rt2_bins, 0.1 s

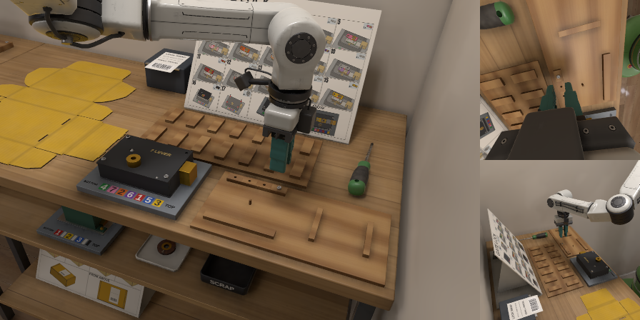R 723 -140 935, -1 0 -100, -100 -1 1, 19. Base. Camera 155 -299 1368, 74 31 -60, 41 -91 4

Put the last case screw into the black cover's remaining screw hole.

0 128 127 119 128 128 130 202 128 128 128
